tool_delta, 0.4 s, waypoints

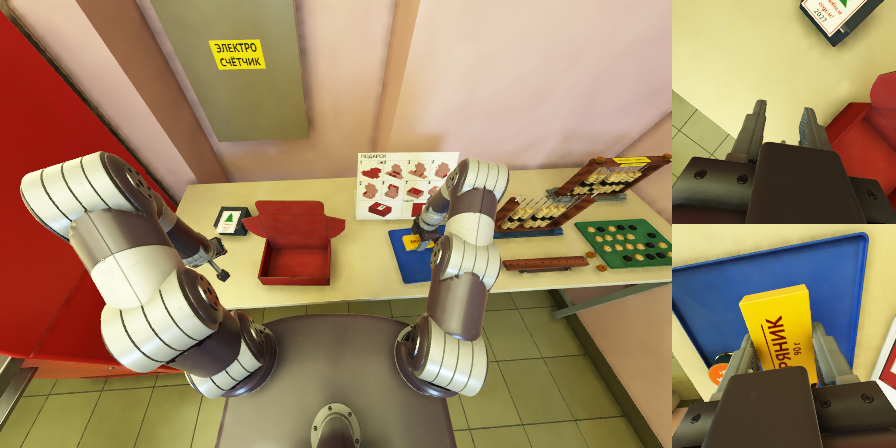R 328 774 468, 0 100 1, -15 -1 99, 57. L -397 654 343, -27 88 39, 83 0 56, 38. Base. Head 0 54. Camera 850, 0 81 58, 100 0 0

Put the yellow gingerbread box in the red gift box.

R581481460500500503496 L500498500 B500500500
